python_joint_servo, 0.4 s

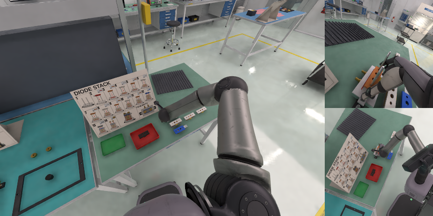R joints 106 35 36 106 48 70 -3, 529 -213 58, 44 9 -89, 21 -98 0, 60, tips 13 -11 103, 12 88 104, 5 36 62, -9 34 55. Torso joints 807. Base. Head -18 52. Camera 122 -25 673, 58 -19 -79, -31 -95 0
arm.servo_j([1.842, 0.609, 0.627, 1.851, 0.834, 1.224, -0.059])
arm.gripper.move(0.060)
arm.move_thumb(0.013, -0.011, 0.103)
arm.move_index(0.012, 0.088, 0.104)
arm.move_middle(0.005, 0.036, 0.062)
arm.move_ring(-0.009, 0.034, 0.055)
torso.move(0.807)
base.move(0.000, 0.000, 0.000)
head.move(-0.315, 0.908)

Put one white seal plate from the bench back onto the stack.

arm.servo_j([1.899, 0.662, 0.604, 1.925, 0.824, 1.239, -0.067])
arm.move_index(0.012, 0.089, 0.104)
head.move(-0.314, 0.905)
